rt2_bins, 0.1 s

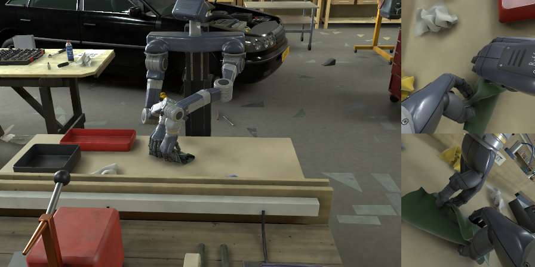R 483 -139 838, 0 0 -100, 92 -40 0, 49, tips 15 14 124, 21 78 125, 4 78 125, -13 73 122, -28 74 109. L 543 -69 857, -38 39 -84, -46 71 54, 27, tips 15 -24 124, 24 -67 126, 6 -66 125, -10 -41 64, -21 -39 58. Base. Camera 2180 154 1744, -90 -6 -43, -6 100 -1

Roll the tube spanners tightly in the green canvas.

0 128 128 128 128 128 128 132 128 128 128 128 128 128 128 128 128 128 128 128 128 128 128 128 128 130 120 125 130 187 128 128 128 128 128 128 128 129 128 128 128 128 128 128 128 128 128 128
